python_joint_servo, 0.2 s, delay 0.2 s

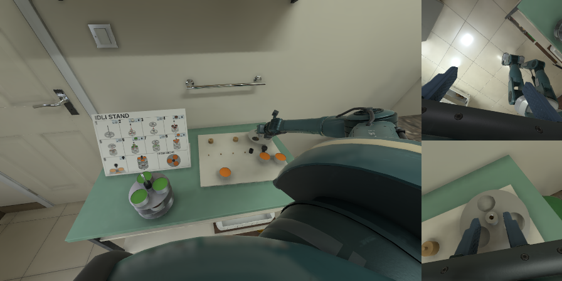R joints 49 79 -82 73 -142 28 76, 470 -679 80, 54 -46 -70, -65 -76 0, 39. L joints 22 135 0 107 138 -100 12, 277 401 502, 0 0 -100, 0 -100 0, 110. Torso joints 420. Base. Head -34 41. Camera 99 -47 596, 62 -42 -66, -56 -83 0
right.servo_j([0.858, 1.387, -1.426, 1.277, -2.482, 0.488, 1.323])
right.gripper.move(0.039)
left.servo_j([0.381, 2.350, 0.002, 1.866, 2.408, -1.738, 0.212])
left.gripper.move(0.110)
torso.move(0.420)
base.move(0.000, 0.000, 0.000)
head.move(-0.600, 0.721)

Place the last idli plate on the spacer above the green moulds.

right.servo_j([0.848, 1.295, -1.431, 1.122, -2.437, 0.425, 1.263])
head.move(-0.598, 0.721)
